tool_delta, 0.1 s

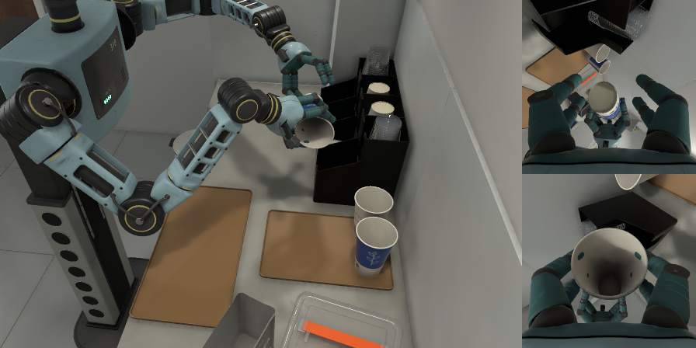R 118 567 793, 72 55 41, -60 80 -1, 68, tips 19 -41 131, 19 43 131, -19 41 131, -19 -40 132. L 130 560 926, 50 49 -71, 64 -76 -8, 72, tips 19 44 131, 19 -44 131, -19 -44 131, -19 44 131. Base. Camera 855, 0 67 74, 100 0 0

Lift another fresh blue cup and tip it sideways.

R495499497499500512485t500503500i500496500m500497500r500502500 L500500500500500500501t500501500i500500500m500500500r500500500 B500500500
